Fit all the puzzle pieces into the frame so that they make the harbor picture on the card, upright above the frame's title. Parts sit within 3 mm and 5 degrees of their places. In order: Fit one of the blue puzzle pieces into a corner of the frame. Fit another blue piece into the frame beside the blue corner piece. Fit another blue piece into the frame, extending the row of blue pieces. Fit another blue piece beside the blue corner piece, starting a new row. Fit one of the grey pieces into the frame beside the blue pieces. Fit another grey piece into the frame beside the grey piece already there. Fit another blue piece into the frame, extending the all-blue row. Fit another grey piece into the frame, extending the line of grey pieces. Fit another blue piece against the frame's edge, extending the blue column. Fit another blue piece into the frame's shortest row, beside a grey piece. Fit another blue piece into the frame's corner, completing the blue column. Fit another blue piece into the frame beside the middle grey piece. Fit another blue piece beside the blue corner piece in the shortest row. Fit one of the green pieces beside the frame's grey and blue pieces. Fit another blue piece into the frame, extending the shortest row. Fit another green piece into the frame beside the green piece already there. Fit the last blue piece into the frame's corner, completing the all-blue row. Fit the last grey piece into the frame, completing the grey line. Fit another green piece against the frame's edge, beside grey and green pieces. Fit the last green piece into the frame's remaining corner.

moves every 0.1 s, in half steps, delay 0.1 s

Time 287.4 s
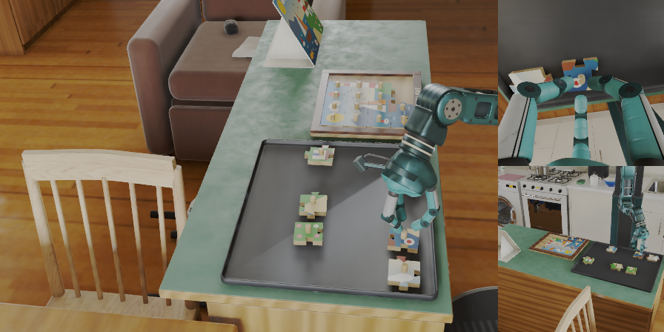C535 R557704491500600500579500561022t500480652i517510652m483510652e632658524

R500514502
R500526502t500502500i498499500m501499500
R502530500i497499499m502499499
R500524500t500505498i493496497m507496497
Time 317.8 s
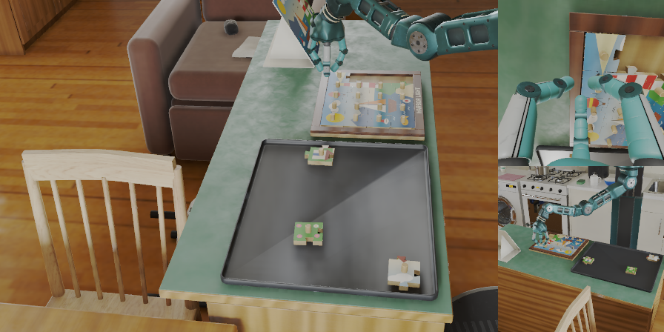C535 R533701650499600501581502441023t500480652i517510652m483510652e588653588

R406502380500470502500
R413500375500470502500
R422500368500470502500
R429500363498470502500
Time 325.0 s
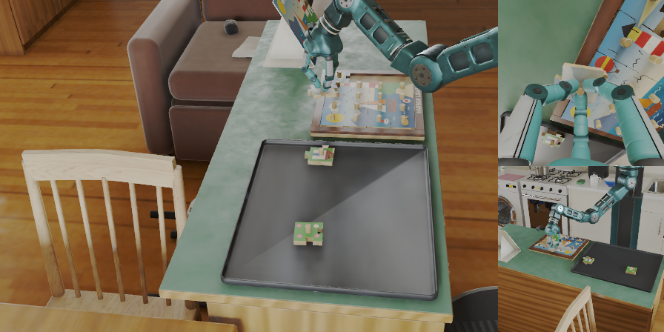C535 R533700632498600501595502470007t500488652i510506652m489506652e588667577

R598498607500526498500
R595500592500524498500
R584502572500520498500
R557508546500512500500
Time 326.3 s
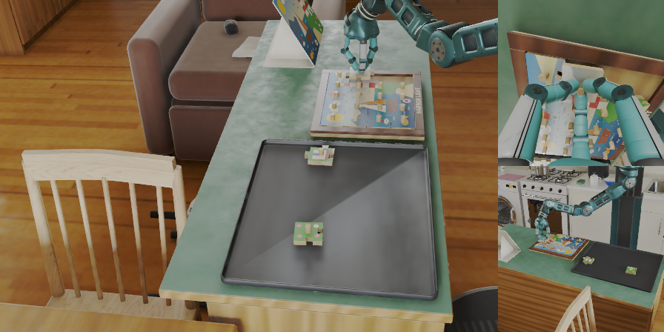C535 R559704658500600500586500450007t500488652i510506652m489506652e602661591

R502504500500506500500
R500508500
R500512500
R500512500
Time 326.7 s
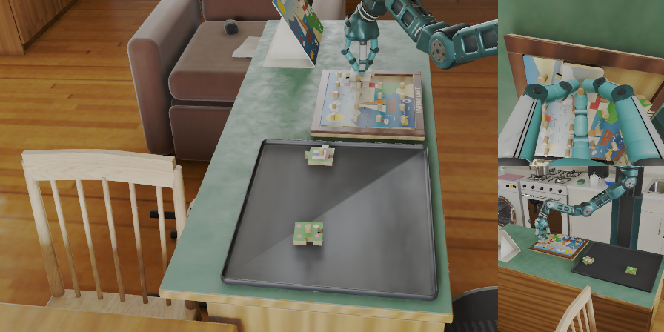C535 R560705659500600500585500447007t500488652i510506652m489506652e602661591

R500512498
R500512498
R500512500
R498510500
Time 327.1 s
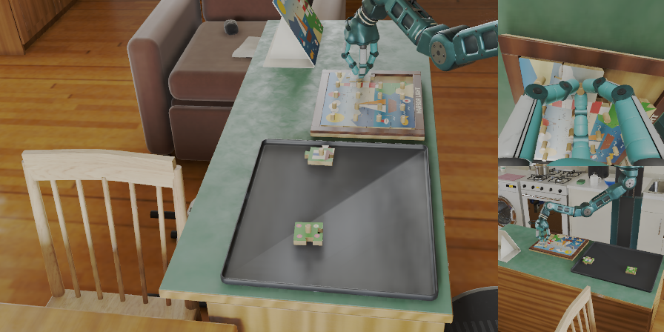C535 R560708658500600500585500447007t500488652i510506652m489506652e602662590

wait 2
Rt500507497i491494494
Rt500503498i495497497m504498498
Rt500499500i500500501m499500500
Ri501501500
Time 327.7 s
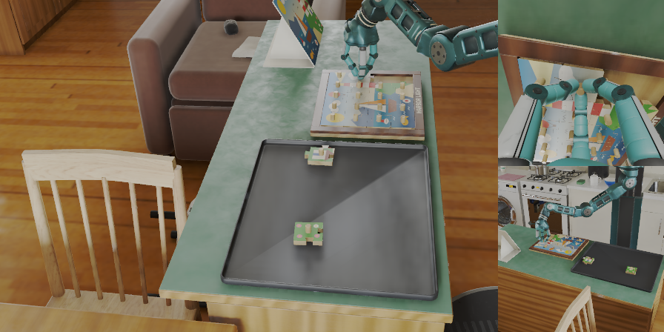C535 R559709658500600500585500447008t500487652i510506652m489507652e602662590

Rt500499500i502501500m499501500
Rt500498500m498501500
Rt500497500i503502500m497502500
Rt500494500i506504500m496503500
Rt500494500
hold
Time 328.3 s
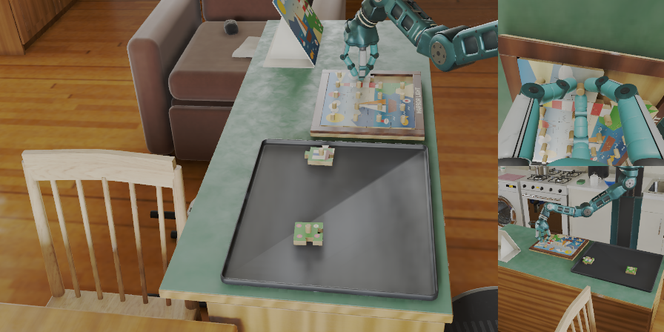C535 R559709658500600500585500447016t500483652i514508652m485508652e602662590

Rt500499501
R500498500i500500501
Rt500501500i499499500m501499500
R500498500i500500501m500500501
R500496500
R500488500
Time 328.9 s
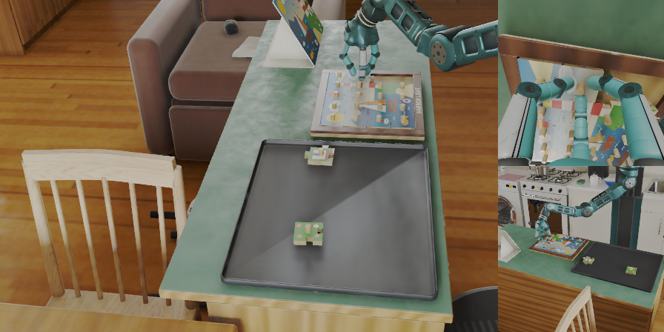C535 R560709658500600500585500447022t500481652i517510652m484509652e602662590

R500480500
R496474497500498500500
R490468488500496500500i500500499
R466472462500484500500
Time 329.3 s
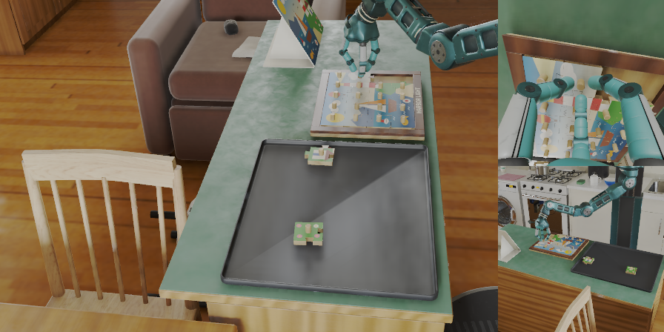C535 R559705658500600500585500447023t500481652i517510653m483510653e601661590

R435484427500470502500
R414494395502460502500
R411496376502454502500
R416498365500450502500
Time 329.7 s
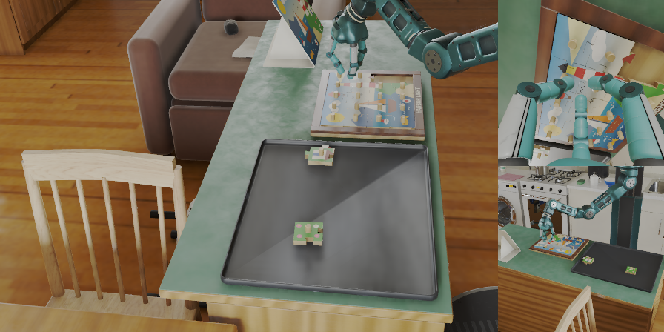C535 R547701644499600501593502464022t500481652i517510652m483510653e596666584

R425500360498448502500
R436502356498446500500
R445500351498444498500
R457500349498442498500
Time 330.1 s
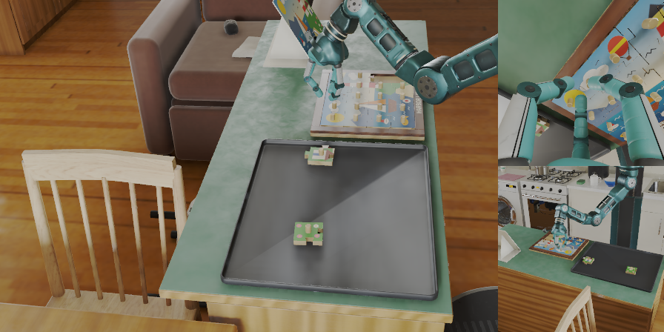C535 R531701615498600501600502502022t500481652i517510652m483510653e589674571

R468500345498440498500
R479502355498442498500
R488502371498446498500
R497506404498460498500
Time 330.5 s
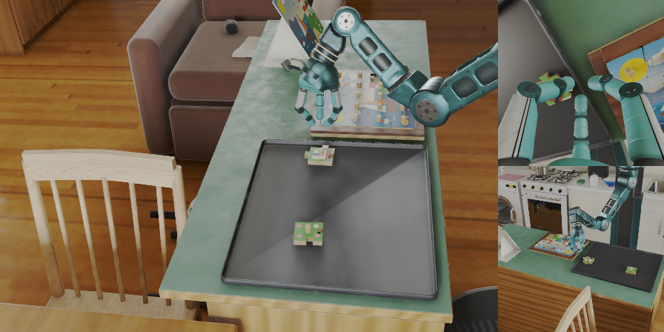C535 R524701583499600500590500544022t500481652i517510652m483510653e585679558

R501512443498476500500
R500516474498488500500
R501516492
R500512500
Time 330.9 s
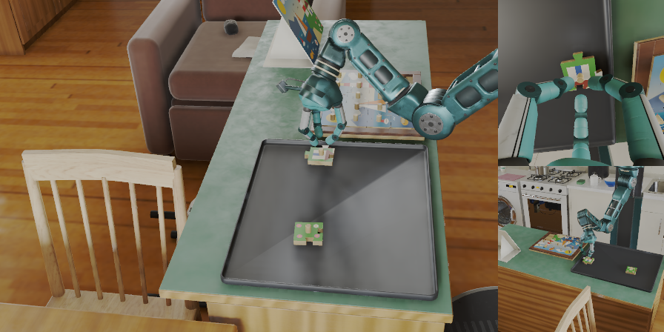C535 R524703568500600500579500562022t500481652i517510652m483510653e585682552

hold
hold
R500502500
R500512500
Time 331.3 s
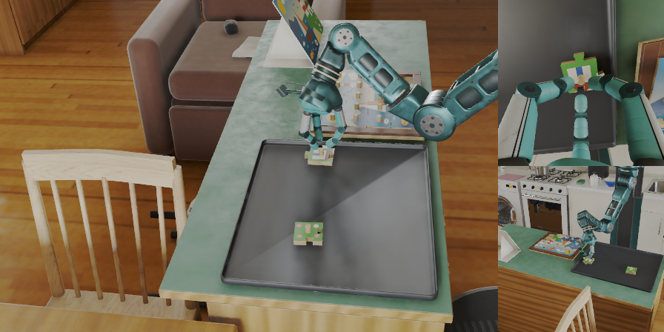C535 R524704568500600500579500562022t500481652i517510652m483510653e585683552

R500524500t500502500i498499500m502499499
R500528502i498499499m504498498
R502524500t500504498i494496497m508495496
R502514500t500503500i497498500m504498500
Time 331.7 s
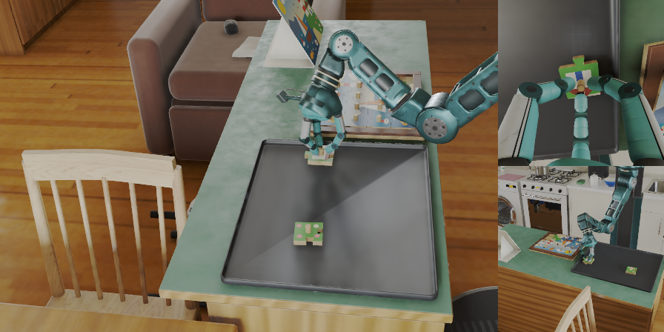C535 R524709569500600500579500562018t500482652i516509652m486508652e587684551

Rt500503501
Ri499500502m501500502
Rt500504501i498499501m502499501
Ri497498500
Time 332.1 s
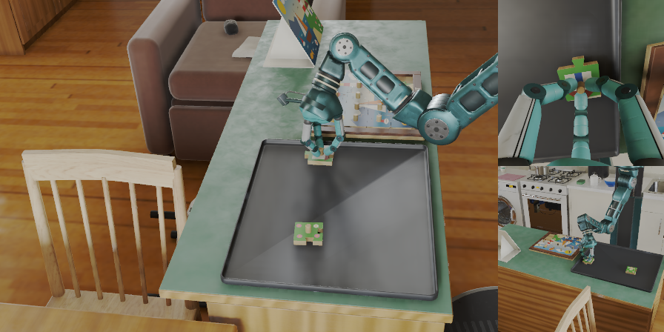C535 R524710569500600500579500562012t500486653i513508652m489506652e587685550

Rt500503498i497498498m504498498
Rt500506496i493496495m508496495
R500498500i494496496
R500486500t500506497i493496497m507496496
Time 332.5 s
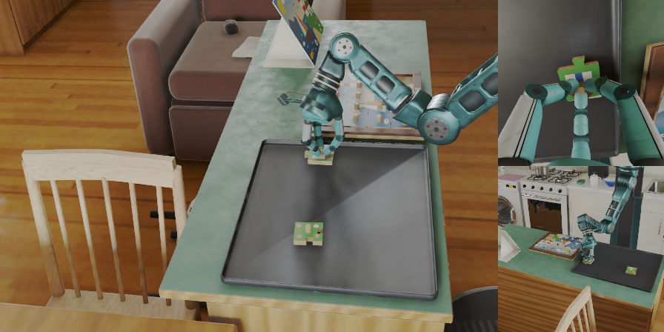C535 R524710569500600500579500562008t500488652i511507651m490505652e587685550

R498470502
R497456508502496502500
R493450519505490507500t500506497i493496496m508496496
R481456554513472520500t500507497i492496496
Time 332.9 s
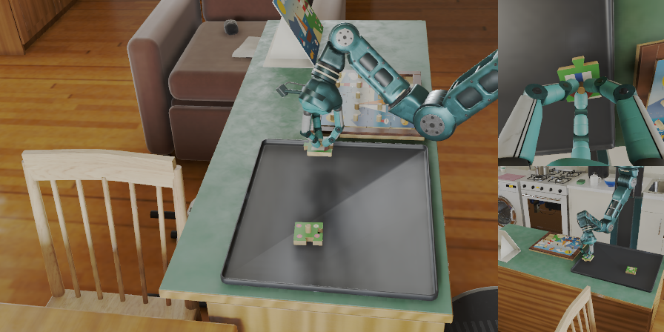C535 R523703570499600501577500563007t500488652i511506652m491505652e585683552

R470468588522452530500
R462480611533440534500i492495496m509495496
R461486619544436531500
R462490622552434527500t500508497i490494495m510494495
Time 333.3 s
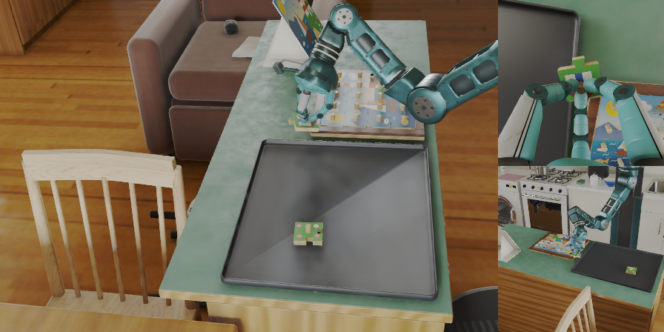C535 R516697589475596515550500586007t500488652i511506652m491505652e584677560

R464492622558434519500t500508496m510494494
R470494621565436510500
R477494620571436501500
R489498618573438489500
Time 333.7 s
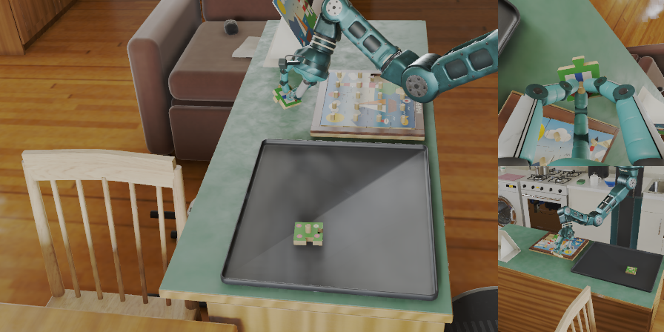C535 R508695616452580536508463593007t500488652i511506652m491505652e582669570

R502500614573438477500
R521500607571438463500
R539496595565438450500
R562498581554440440500
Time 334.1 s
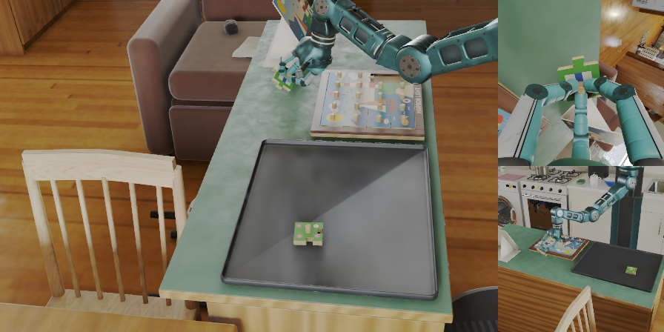C535 R510695640446568550460428556007t500488652i511506652m491505652e580661576

R580500568543440432500
R597500552528438426500
R607498540514438423500
R615502527502438427500
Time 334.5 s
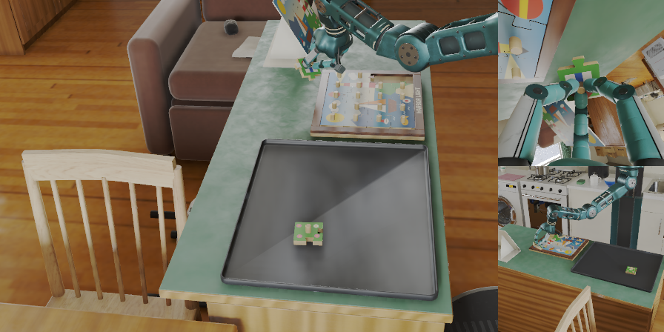C535 R528695653460579546413451509007t500488652i511506652m491505652e580655580

R621506517491436432500
R626510512479434440500
R625510506470436447500
R613512502466442458500
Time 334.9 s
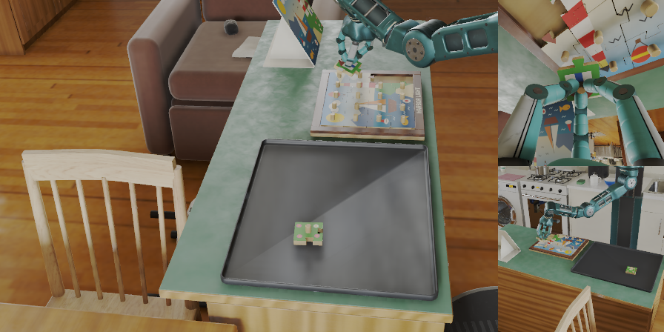C535 R555697656484596524406493466007t500488652i511506652m491505652e585656584

R595514501468450471500
R563520500477466482500
R535522499487482490500
R512520498
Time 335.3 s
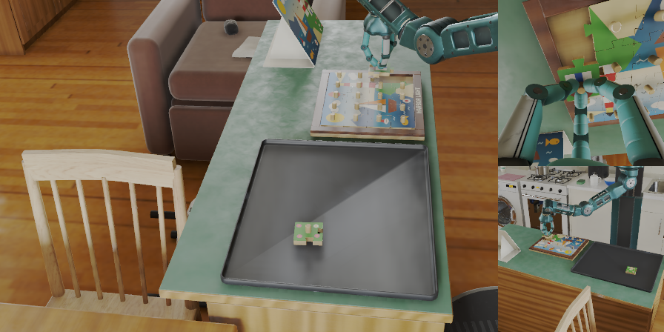C535 R573701656499600501421500439007t500488652i511506652m491505652e593656589

R502518498
R498510500500500500500
hold
R500498500
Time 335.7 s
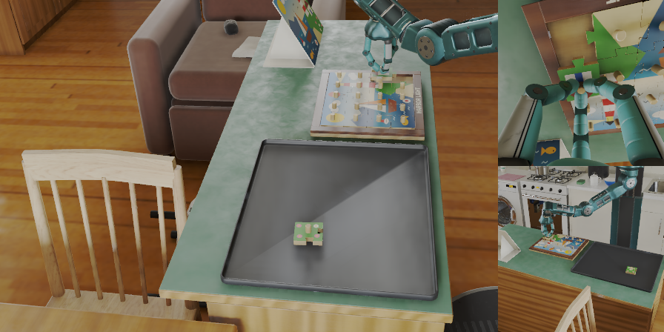C535 R574704656500600500422500438007t500488652i511506652m491505652e593657589

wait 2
R500502500
R498504500
R498506500
R498508500
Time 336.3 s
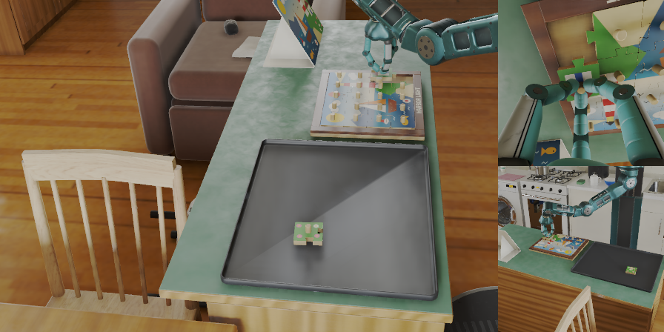C535 R574704656500600500422500438007t500488652i511506652m491505652e593657589

R500512500
R500512500
R500512500
R500510500
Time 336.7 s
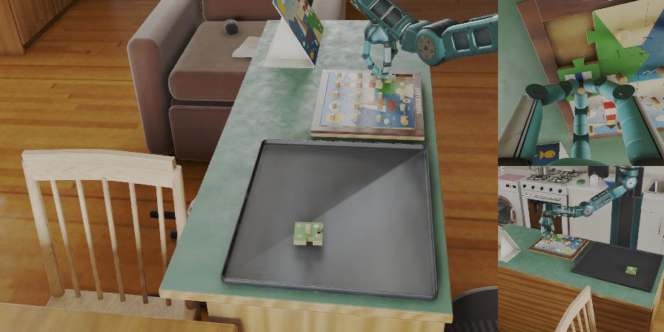C535 R573707656500600500422500438007t500488652i511506652m491505652e593657589

R500510500
R500506500
hold
hold
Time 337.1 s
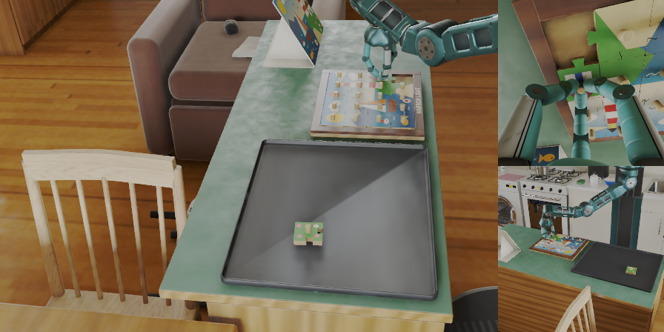C535 R573708656500600500422500438009t500487652i512507652m490506652e593658589

Rt500504498i495497497m505497497
Rt500501500i499500500m501500500
Rt500499500i501500500m499500500
Rt500498500i501501500m499501500
R500500500t500498500i502501500m498501500
Rt500497500i502501500m498501500
Rt500495500i505503500m494503500
Ri504502500
hold
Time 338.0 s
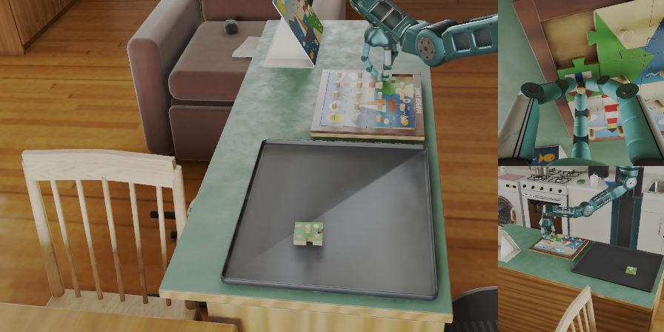C535 R573708656500600500422500438018t500482652i515509652m486508652e593658589

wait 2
R500498500
hold
R500496500
R500490500
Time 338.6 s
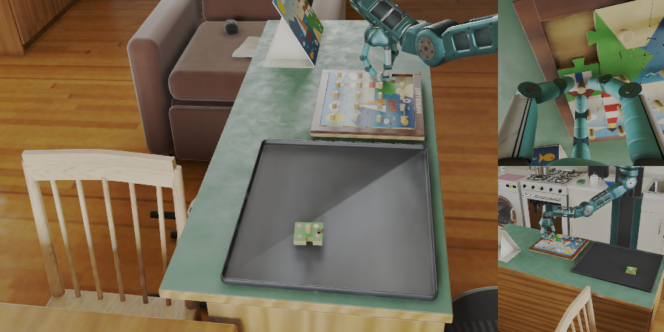C535 R573708656500600500422500438022t500481652i517510652m483510652e593658589

R500482500
R496476497
R489470492500496500500
R461472476502488500500
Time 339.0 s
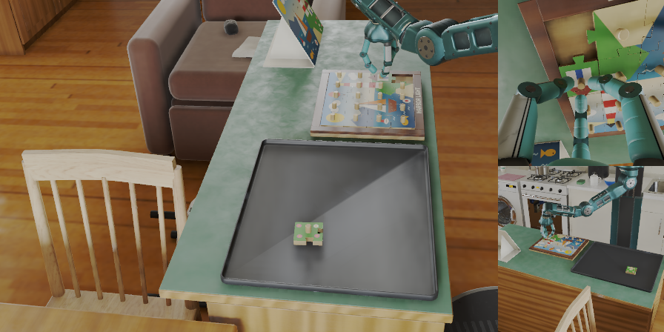C535 R573705656500600500422500438022t500481652i517510652m483510652e593657589

R421482451502480500500
R390492428502472502500
R379498412502466502500
R382502400502464502500
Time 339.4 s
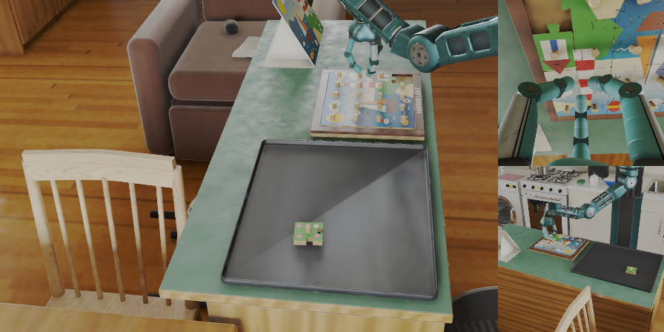C535 R558701647499600501431500428022t500481652i517510652m483510652e586659583

R388500391502462502500
R395500384500462502500
R402500379500464500500
R409500372500464500500
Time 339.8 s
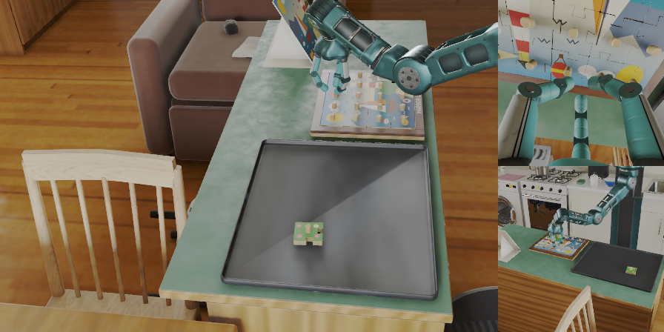C535 R534701624497600502453501412022t500481652i517510652m483510652e576665568

R416500367500462502500
R427500363498462502500
R436500358498462500500
R446500356498462500500
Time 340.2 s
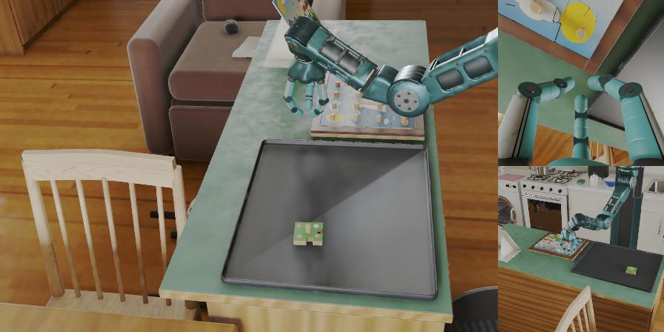C535 R516701595497600502479501402022t500481652i517510652m483510652e570668552

R453500351500462500500
R464500348500462500500
R474500348498460498500
R484500348498460498500
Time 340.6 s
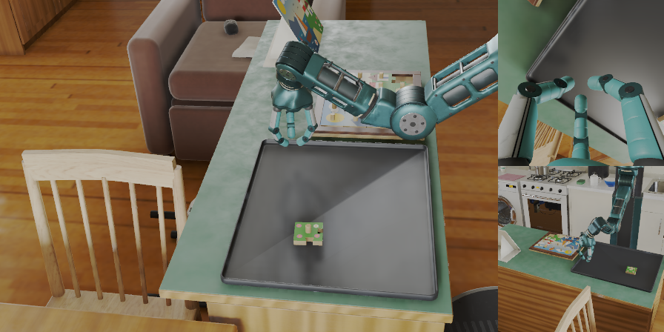C535 R506701564497600501507501400022t500481652i517510652m483510652e568672535

R495500345498460498500
R505500345498460498500
R513498344500460498500
R521500356500462498500
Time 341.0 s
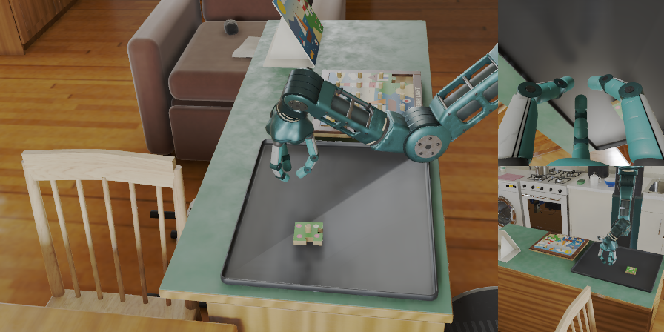C535 R504701530499600500537501407022t500481652i517510652m483510652e569674519

R527500371498464498500
R525504405498474500500
R517512442498484500500
R508516475498492500500
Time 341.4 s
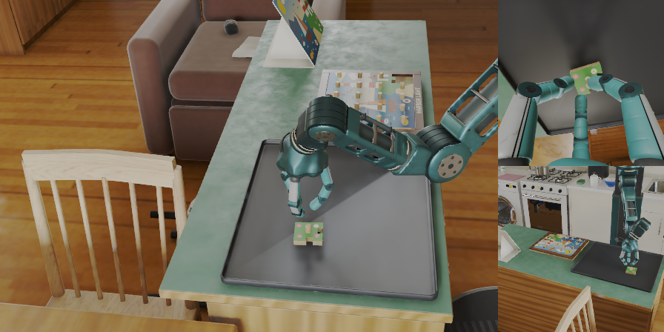C535 R509701503500600500559501419022t500481652i517510652m483510652e574677506

R501516492
R500512498
R500506500
hold
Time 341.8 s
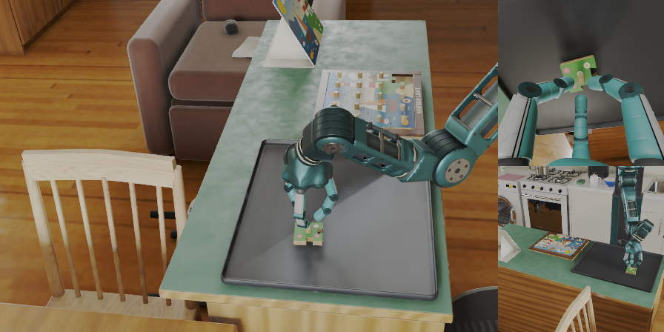C535 R510704500500600500562500421022t500481652i517510652m483510652e576678505

hold
R500514500
R500526500t500502500i498499500m502499500
R500530500t500503499i496498499m504498499
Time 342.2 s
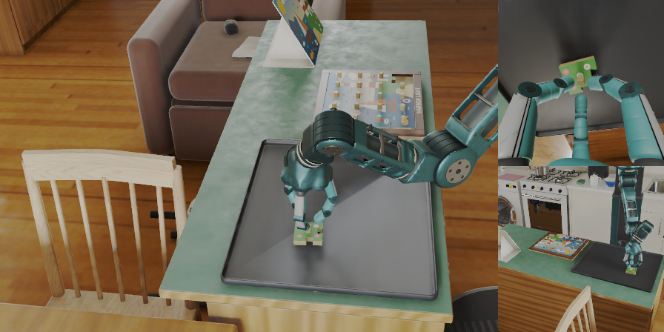C535 R511706500500600500562500421022t500481652i517510652m483510652e577679505

R500524500t500502500i498499500m502499500
R500514500t500504500i496498500m504498500
hold
Rt500504500i496498500m504498500
